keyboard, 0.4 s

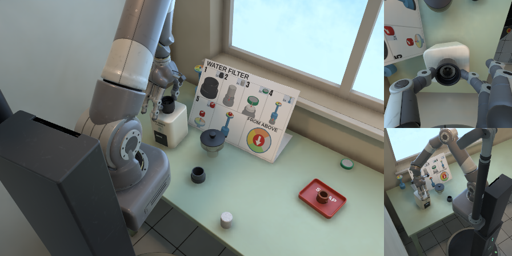R -128 795 1030, 0 100 0, -67 0 -74, 52, tips 0 -39 175, 30 95 176, 0 36 178, -30 96 176. Base. Camera 993, -2 68 74, 100 4 0

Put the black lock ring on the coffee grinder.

> f7 x15
